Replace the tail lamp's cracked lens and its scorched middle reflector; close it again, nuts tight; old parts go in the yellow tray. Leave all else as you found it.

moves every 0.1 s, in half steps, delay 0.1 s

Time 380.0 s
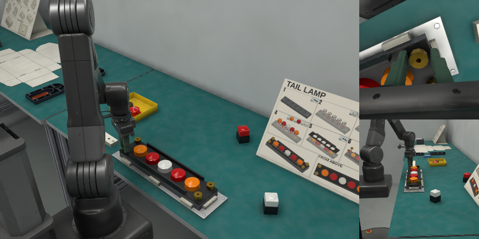C533 R447713522500600500449500586033e434574479

hold
R502500499500500500468
R500498500
hold
hold
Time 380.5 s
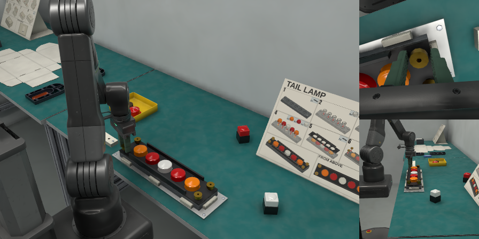C533 R447713522500600500445500583033e434574479

hold
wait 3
R499500498500548500500
R499500498500594500500
R500500500500610500500
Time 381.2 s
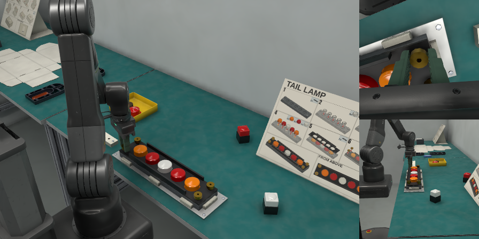C533 R447713522500600500456500590025e434574479

R500500500500612500500
R500500500500612500500
R500500500500612500500
R500500500500612500500
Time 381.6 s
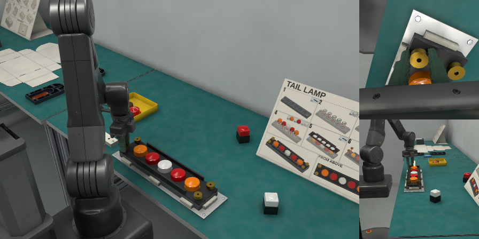C533 R447713522500600500536500593025e434574479

R500500500500614500500
R500500500500614500500
R500500500500612500500
R500500500500612500500
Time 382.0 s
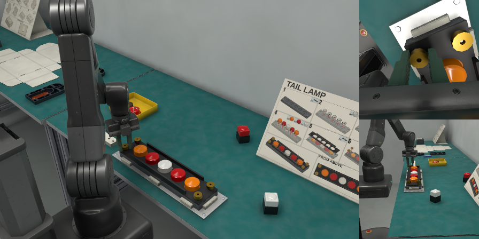C533 R447713522500600500594500535025e434574479

R500500500500612500500
R502500499500612500500
R502500499500612500500
R502500499500614500500
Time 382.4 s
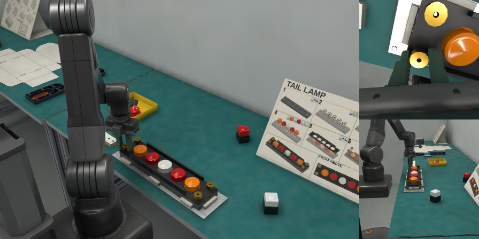C533 R447713522500600500589500455025e434574479

R502500499500614500500
R502500499500612500500
R502500499500612500500
R502500499500612500500
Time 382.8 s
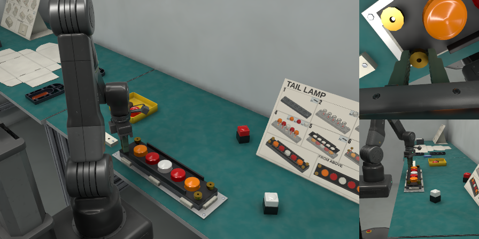C533 R447713522500600500526500403025e434574479

R502500499500612500500
R502500499500612500500
R502500499500612500500
R502500499500612500500
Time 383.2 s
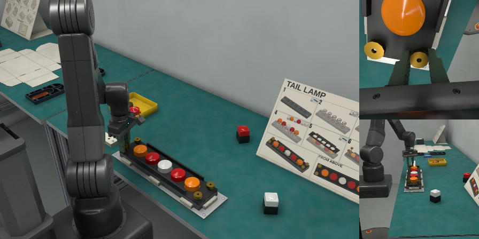C533 R447713522500600500438500422025e434574479

R502500499500606500510
R501500498500568500507
hold
hold
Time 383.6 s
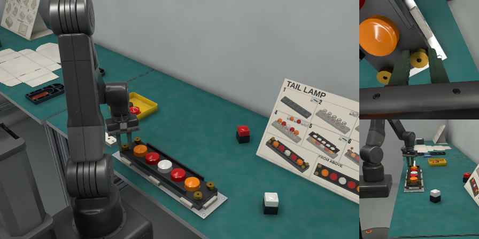C533 R447713522500600500404500470025e434574479

R500500500500492500500
R500500500500454500500
R500500500500412500500
R501498498500392500500
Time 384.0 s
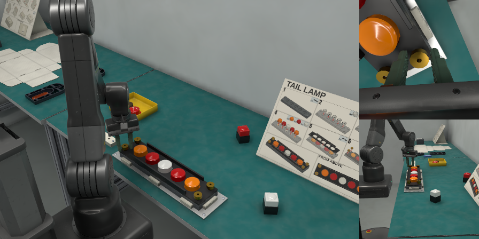C533 R447713522500600500409500459032e434574479

R501498498500388500500
R501500498500388500500
R500500500500388500500
R500500500500386500500
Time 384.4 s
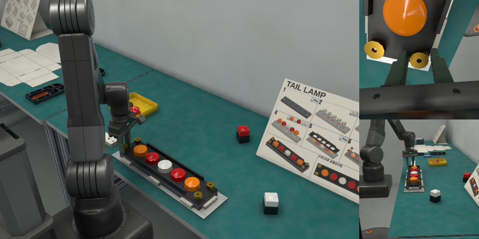C533 R447713522500600500467500405032e434574479

R500498500500386500500
R501500498500388500500
R499500498500388500500
R499500498500388500500
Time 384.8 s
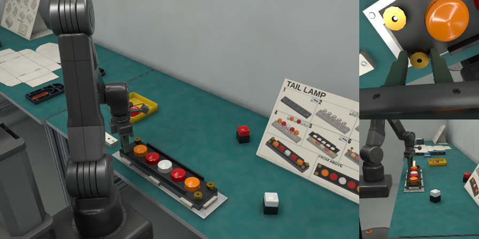C533 R447713522500600500549500413032e434574479

R500498500500388500500
R502498499500388500500
R502500499500388500500
R501500498500388500500
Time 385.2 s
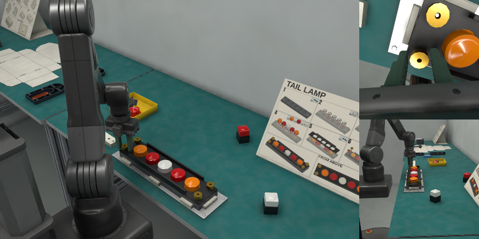C533 R447713522500600500597500477032e434574479

R499500498500388500500
R500500500500388500500
R500500500500386500500
R502498499500386500500
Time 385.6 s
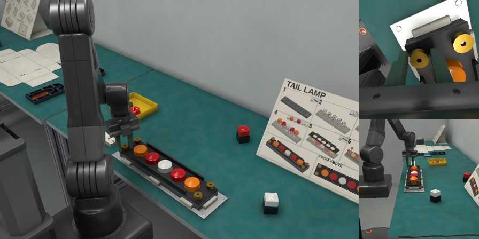C533 R447713522500600500582500557032e434574479

R501498498500388500500
R499500498500388500500
R499500498502388499500
R500500500502388499500
